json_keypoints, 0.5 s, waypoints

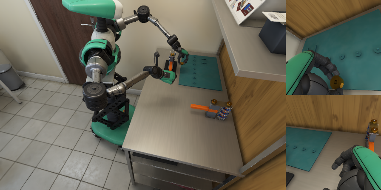R 458 -192 197, 16 63 -76, 97 -25 -1, 27, tips 15 17 124, 15 76 126, 6 43 74, -10 40 66, -21 39 59. L 612 68 135, 0 -2 -100, -98 -20 0, 22, tips 15 -27 125, 23 -65 126, 7 -64 126, -10 -42 56, -22 -42 51. Base. Camera 261 -956 815, 2 70 -71, 100 -4 -1
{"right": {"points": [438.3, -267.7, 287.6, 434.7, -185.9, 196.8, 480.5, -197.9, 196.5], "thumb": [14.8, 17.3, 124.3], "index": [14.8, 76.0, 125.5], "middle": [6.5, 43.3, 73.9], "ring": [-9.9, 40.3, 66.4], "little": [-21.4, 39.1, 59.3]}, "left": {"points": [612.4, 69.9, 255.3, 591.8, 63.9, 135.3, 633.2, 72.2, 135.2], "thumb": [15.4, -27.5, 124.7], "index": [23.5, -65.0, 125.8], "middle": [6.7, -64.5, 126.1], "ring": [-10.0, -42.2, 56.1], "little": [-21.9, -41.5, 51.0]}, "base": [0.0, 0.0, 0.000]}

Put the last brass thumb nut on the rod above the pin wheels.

{"right": {"points": [437.8, -267.7, 286.7, 434.2, -185.9, 195.9, 479.9, -197.9, 195.5], "thumb": [14.8, 17.4, 124.3], "index": [14.7, 75.9, 125.5], "middle": [6.5, 43.3, 74.1], "little": [-20.7, 39.2, 58.9]}, "left": {"points": [592.8, 141.7, 336.4, 580.8, 132.8, 216.6, 603.9, 147.6, 216.3], "thumb": [16.2, -40.9, 121.5], "index": [22.5, -58.7, 124.2], "middle": [5.5, -57.5, 123.0], "ring": [-9.9, -42.7, 55.6], "little": [-21.2, -40.7, 51.6]}}
